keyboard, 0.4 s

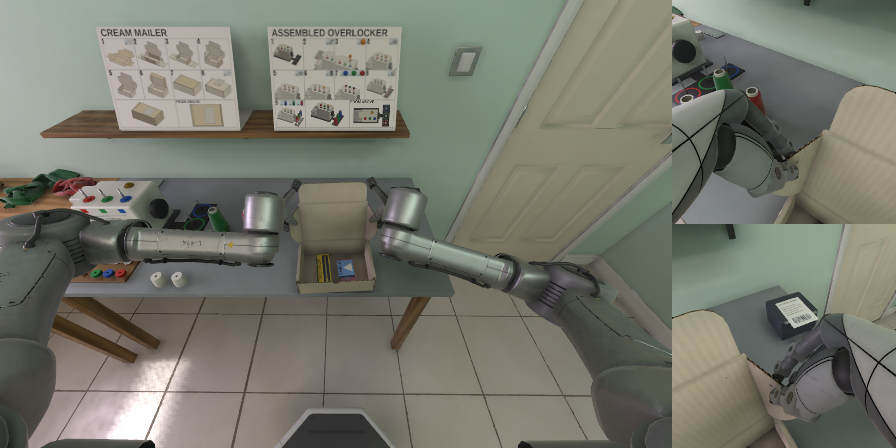R 118 498 503, -45 84 32, 73 13 67, 0, tips 17 42 133, 25 58 135, 4 53 135, -11 49 130. L -132 499 491, 42 84 35, 78 -13 -62, 0, tips 17 -43 133, 25 -58 136, 7 -55 134, -11 -51 130. Base. Head 0 46. Camera 1449, 0 72 69, 100 0 0

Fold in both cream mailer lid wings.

R> a14 f3 w39 k1 e11 j1 thumb -1 0 0 index 0 -1 -1 middle 0 1 1 ring 0 -2 0 L> d17 f3 w47 k1 q8 middle 0 -1 1 ring 0 -1 0
